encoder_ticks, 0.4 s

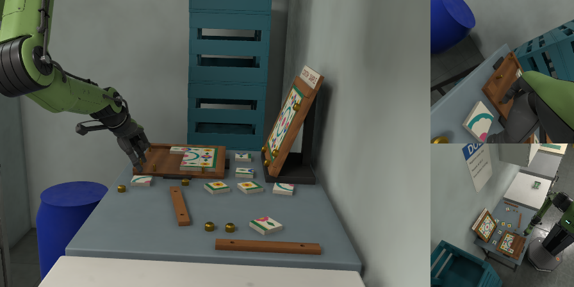R joints -45 26 120 -31 -13, 257 -276 898, 21 -38 -90, 87 49 0, 41, tips 15 8 124, 15 85 125, 6 43 74, -10 40 66. Torso joints 883. Base. Camera -647 -992 1283, 85 46 -27, 48 -87 3
1534,2338,3418,1691,1900,41,15,8,124,15,85,125,6,43,74,-10,40,66,883,0,0,2048

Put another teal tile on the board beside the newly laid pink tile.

1528,2342,3421,1692,1904,41,15,9,124,15,85,125,6,43,74,-10,40,65,883,0,0,2048
